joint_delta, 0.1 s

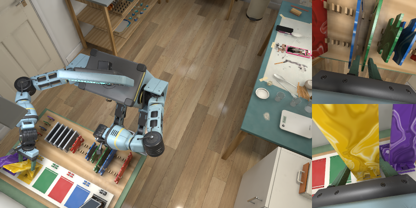R joints 127 50 -104 95 61 -58 60, 672 -302 105, 64 -4 -77, -6 -100 0, 81. L joints 137 26 -107 122 100 -74 88, 384 76 81, 1 0 -100, -6 -100 0, 24. Torso joints 394. Base. Camera 726 548 1417, -47 -21 -86, -38 92 -1

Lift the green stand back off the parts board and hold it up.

R493481501462547490462490 L488494491498486504505476 B500500500
